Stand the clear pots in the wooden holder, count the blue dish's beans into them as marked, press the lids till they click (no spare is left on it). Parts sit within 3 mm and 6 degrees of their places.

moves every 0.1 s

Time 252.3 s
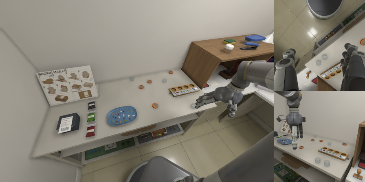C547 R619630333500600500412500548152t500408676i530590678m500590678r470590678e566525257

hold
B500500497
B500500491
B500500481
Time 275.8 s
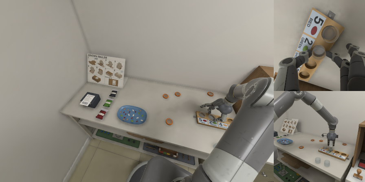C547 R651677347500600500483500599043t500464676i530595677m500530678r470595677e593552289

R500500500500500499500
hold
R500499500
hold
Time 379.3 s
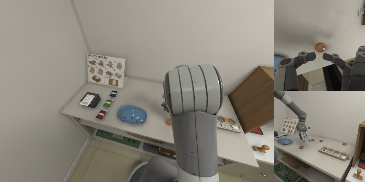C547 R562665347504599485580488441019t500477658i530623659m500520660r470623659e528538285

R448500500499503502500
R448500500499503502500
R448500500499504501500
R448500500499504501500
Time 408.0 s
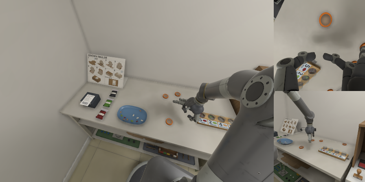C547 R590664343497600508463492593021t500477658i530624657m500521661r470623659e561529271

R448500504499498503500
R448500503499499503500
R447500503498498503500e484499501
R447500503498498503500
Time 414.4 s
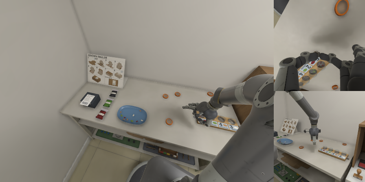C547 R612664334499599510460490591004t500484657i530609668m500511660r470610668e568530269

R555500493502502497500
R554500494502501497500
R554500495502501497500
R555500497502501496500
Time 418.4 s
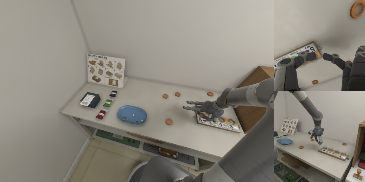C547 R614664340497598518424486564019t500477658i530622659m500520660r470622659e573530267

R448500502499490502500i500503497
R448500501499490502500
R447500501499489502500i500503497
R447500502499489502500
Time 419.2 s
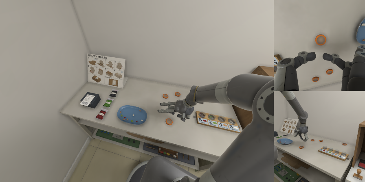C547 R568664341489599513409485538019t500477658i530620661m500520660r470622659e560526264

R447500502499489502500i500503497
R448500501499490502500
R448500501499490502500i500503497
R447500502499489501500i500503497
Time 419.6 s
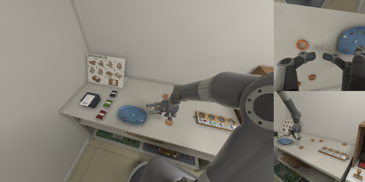C547 R544664342485598509404484523019t500477658i530619662m500520660r470622659e555526265

R448500502499489501500i500506495
R448500502499490502500
R448500502499490502500i500507493
R447500502499490501500i500503497
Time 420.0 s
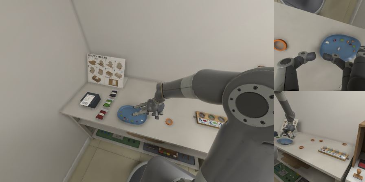C547 R521664343483598505402483507019t500477658i530623658m500520660r470622659e551528270

R447500502499490501500i500502498
R447499502499489501500
R448501502499489501500i500505496
R448505501498490501500e482511520
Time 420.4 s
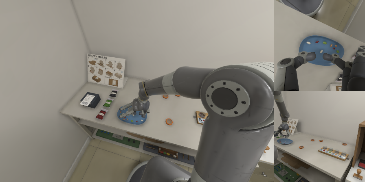C547 R498664343482598500402482492019t500477658i530623659m500520660r470622659e545531277

R453515502499490501500i500502498
R460526502499490501500
R474536501499494501500
R488540500500497501500
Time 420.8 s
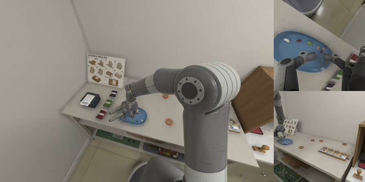C547 R481672344482598495404482480019t500477658i530625656m500520660r470622659e537539290

R497534500
R500524500
R501512500
R501503499
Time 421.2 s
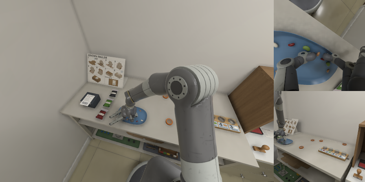C547 R479685344482598495404481478019t500478658i530625656m500520660r470622659e535545296

hold
hold
R501501500t500504500m500496500r500503498
R501502500t500505500m500495500
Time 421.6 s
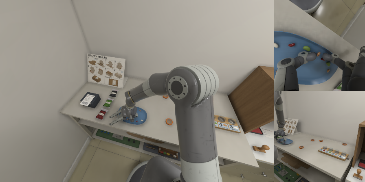C547 R480686344482598496404481478016t500479658i530625656m500518660r470623658e535544296

R501503500m500495500
R500503499t500504500m500495500
Rt500503500m500495500
Rt500503500m500495500
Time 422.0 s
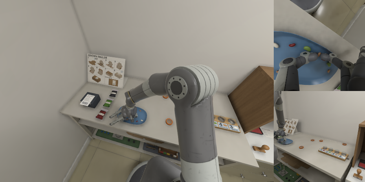C547 R480686344482598496404481478005t500484657i530625656m500512660r470624657e535545296

Rt500503501m500495500
Rt500504501m500495500
R500499500t500500499i500499501m500498498r500499501
R500495500t500501498i500494505m500495496r500494505
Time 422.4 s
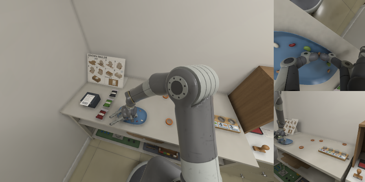C547 R480685344482598495404481478002t500485658i530625657m500510661r470624657e535544296

R500490500i500493506r500493506
R500486499t500503498i500493506m500494497r500492506
R500484500i500492506r500492506
R500484500i500492506r500492506
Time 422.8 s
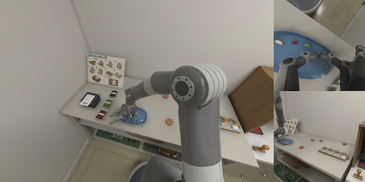C547 R480679344481598496404481478002t500484657i530615665m500510660r470614665e537542293

R500489500i500492506r500492505
Ri500492505r500492505
Ri500494504r500492505
Rr500493504
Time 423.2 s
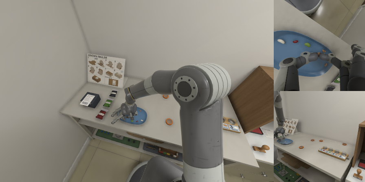C547 R480677344481598495404481478002t500484657i530607671m500510660r470605671e537541292

R500499500i500496502r500494503
R500490500
R503480500
R514473499500501500500i500497501
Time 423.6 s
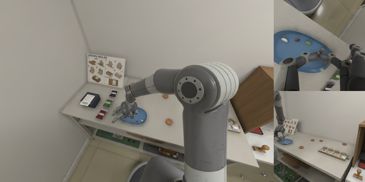C547 R481672344481598496404481478002t500484657i530603672m500510660r470600673e538539289

R527472498500502500500
R540480497500503499500
R549490496500503499500
R552497496499503499500
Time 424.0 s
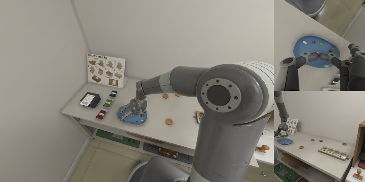C547 R499664342482598497403482482002t500484657i530600673m500510660r470600673e546532279

R553499497499503499500e513492485
R553500497500503499500
R552500496500503499500
R553500496500504499500
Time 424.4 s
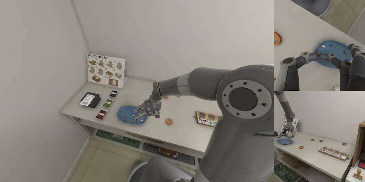C547 R523664341482598498402482487002t500484657i530600673m500510660r470600673e552529273

R552500496500504499500
R552501496500503499500
R553500497500503499500
R553500496499503499500
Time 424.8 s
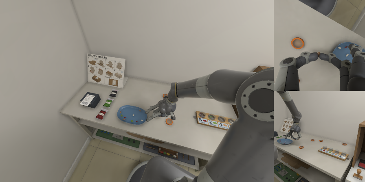C547 R546664339483599499402483492002t500484657i530600673m500510660r470600673e558528269

R552500496499503499500
R552500496500503499500
R553500496500503499500
R553500496500503499500
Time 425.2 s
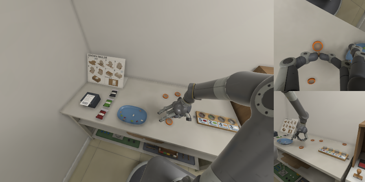C547 R569664337483599500401483497002t500484657i530600673m500510660r470600673e564528267

R553500497500503498500
R552500496500504498500
R552500496500504499500
R552500496500503499500
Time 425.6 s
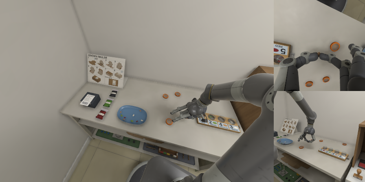C547 R593664336485599500401485502002t500484657i530600673m500510660r470600673e572530268

R553500497500503499500
R552500497500503499500
R552501496500503499500
R553500498500503499500e518510508
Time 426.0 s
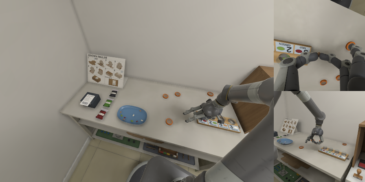C547 R616664334485599501401485506002t500484657i530600673m500510660r470600673e581534270

R553500500500504499500
R551500503500504499500
R552500505500503499500
R552500508500503498500
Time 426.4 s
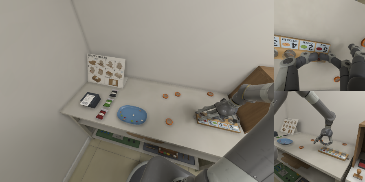C547 R639664336486599501402486511002t500484657i530600673m500510660r470600673e591540274

R551501511500503498500
R551502513500503499500
R549506513500503499500
R542515510500503499500
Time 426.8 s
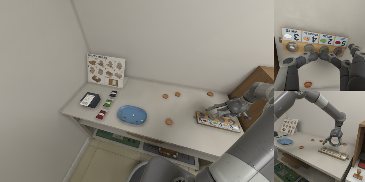C547 R661666341487599501402487516002t500484657i530600673m500510660r470600673e603552280

R532523508
R518525505501501499500
R505521502
R499511501
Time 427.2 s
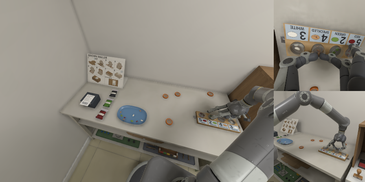C547 R668676343487599502402487517002t500484657i530600673m500510660r470600673e610562284

hold
R499501500
hold
Rt500503499m500496498
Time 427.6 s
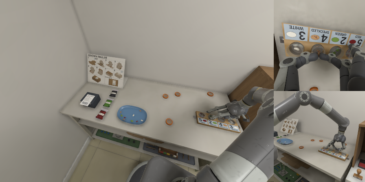C547 R668676343488599502402487517002t500484657i530600673m500510660r470600673e610562284

R500498500t500501500m500499500
R500497500t500499500m500501500
R500497500t500497500m500502500
R500495500t500496500m500504500
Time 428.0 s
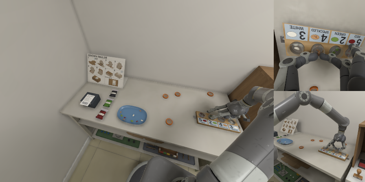C547 R668675343488599502402487517005t500483658i530600673m500511660r470600673e610562284

R499488500t500492500i500507496m500510500r500507496
R495480500t500495500i500514492r500514492
R479478502499499499500i500518488r500515490
R463480504498497498500i500515489r500514491
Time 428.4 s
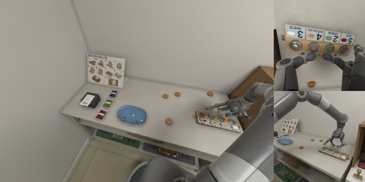C547 R661667343489599502402489516019t500478657i530615664m500520661r470613665e606556282

R451488505498497498500i500511492r500511492
R447495505498497498500i500507495r500508494
R446499505498497499500
R446499506498497499500r500503497e470483501
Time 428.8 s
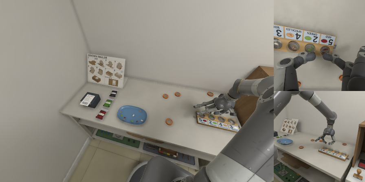C547 R638665346492600499401492512020t500477658i530624658m500520661r470623659e593545281

R445500506498496498500
R445500506498496498500i500501499
R445500505498497499500r500503497
R446500505499497499500r500504496
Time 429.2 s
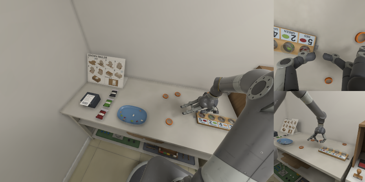C547 R614665348495600496400495507020t500477658i530623658m500520661r470622660e580539281

R446500506499497499500
R445499506498497499500
R445500505498497498500i500502498r500503497
R445500505499496498500
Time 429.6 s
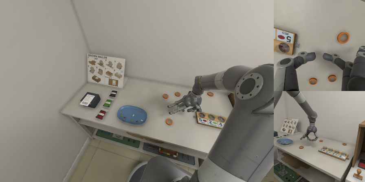C547 R590665350499600494400499502020t500477658i530623658m500520661r470622660e570535280

R446500505499496499500
R446499506498497499500
R445500505498497498500
R445500505499497498500r500503497
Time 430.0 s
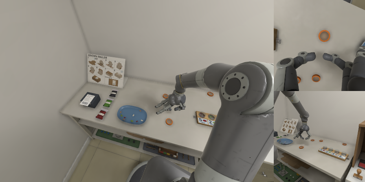C547 R566665353502600492400502497020t500477658i530623659m500520661r470621660e561534281

R446500505499496498500
R446500506499496499500e477502508
R446500506499497499500r500503497e477504509
R445500505499497498500
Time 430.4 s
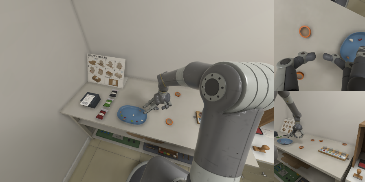C547 R542665355505599490400505492020t500477658i530623659m500520661r470620662e551535284

R446500505499497498500
R445500505499496498500r500503497
R446500506499496498500
R446501505499497499500r500503497
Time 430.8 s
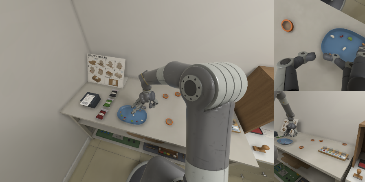C547 R518665358510599489401508486020t500477658i530623659m500520661r470618663e541538289

R446504505499497499500r500507494
R449509505499496498500
R459521504r500508493
R472531503500498499500r500503497
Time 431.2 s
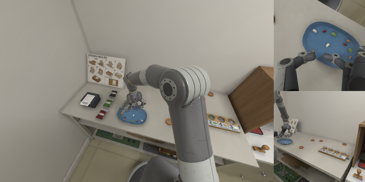C547 R498672359513598488402511482020t500477658i530623659m500521661r470625657e531546297

R486531502
R496524500
R501512499
hold
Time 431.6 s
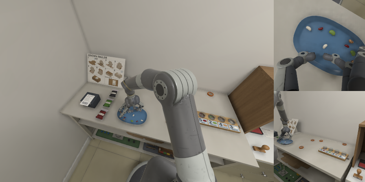C547 R495680360513598488402511481020t500477658i530623659m500521661r470625657e527551302

hold
hold
hold
R501503500
R503505500
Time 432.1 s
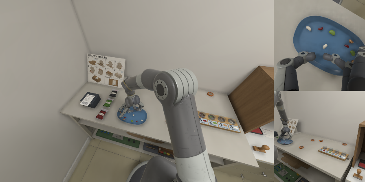C547 R496680360513598488402511481020t500477658i530623659m500521661r470625657e528551302

R505505499
R506502499
R507501498
R509501497
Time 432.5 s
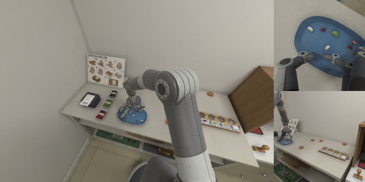C547 R498682359512599488402510481020t500477658i530623659m500521661r470626656e529551302

R510501497
R509499497r500498502
R505494498
R502488499
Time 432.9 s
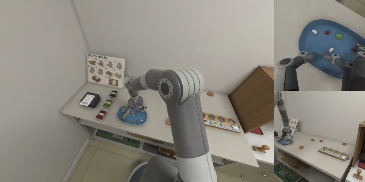C547 R501681358512599488402510481020t500477658i530623659m500521661r470625657e531549300

R500479500
R500474500
R500481500r500501499
hold
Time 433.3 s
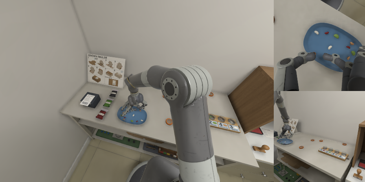C547 R501672358513599489402510481020t500477658i530623659m500521661r470624657e532545297

hold
hold
R493498500501502502500i500502498m500499499
R484496501501504504500t500502499i500500499m500496498r500497503
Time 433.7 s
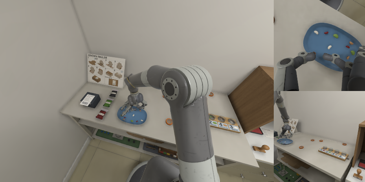C547 R500672358512599489402509483020t500477658i530623659m500520660r470625657e532545297

R474496501502507506500t500500501i500502498m500499499r500499500
R467498502503509508500t500502500i500502498m500497499r500498502
R462499502504510509500i500503497m500501501r500501499
R461501501505510510500t500501500i500505496r500504496e493498497
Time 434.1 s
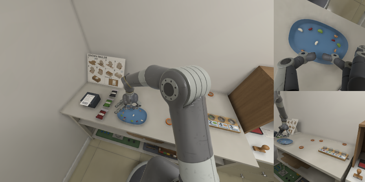C547 R486671359500600492400499495016t500478658i530620661m500518659r470622660e531546296

R462507501506510510500r500503497e493500498
R466514501506510510500r500503497e494503502
R476524501504507508500
R487530500503504505500
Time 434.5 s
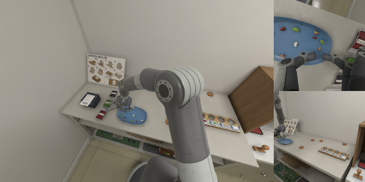C547 R471677360486599500401486509017t500479658i530623659m500519660r470622659e527547297

R495528500
R499520500
R501510500
hold
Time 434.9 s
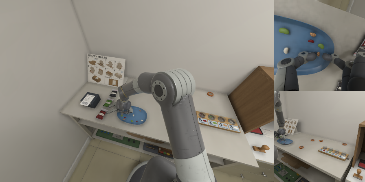C547 R470686360484599502402484510017t500479658i530623659m500519660r470622659e526551301

hold
hold
R501501500t500505500m500495500r500502498
R501502499
Rm500495500
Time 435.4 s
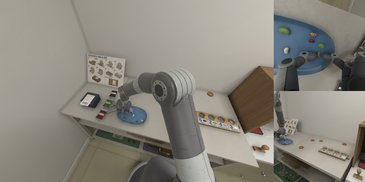C547 R470686360484599502402484510011t500482658i530623659m500517660r470622660e526551301

R500503500t500504500m500495500r500503497
Rm500495500
Rt500503500m500495500
Rt500503500m500495500
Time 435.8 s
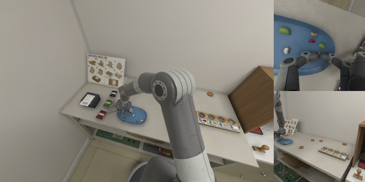C547 R470686360484599502402484510003t500485657i530623659m500511660r470621660e526551301

R500501499t500499500i500501499m500498499r500503497
R500499499t500501499i500497502m500495497r500499500
R500496499i500494505r500496503
R500490500t500503498i500493506m500495497r500495504
